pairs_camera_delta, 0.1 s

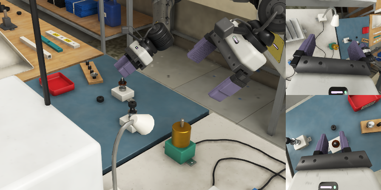R -73 -88 1258, -77 64 3, -38 -49 79, 34. L 126 -41 718, -69 60 41, -31 -76 58, 94. Base. Camera 1490, 1 -85 -52

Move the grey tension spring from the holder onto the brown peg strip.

R: position x=+0 y=+3 z=+2 | L: position x=+0 y=+0 z=+0 | base forward=+0 left=+0 turn_left=+0.0
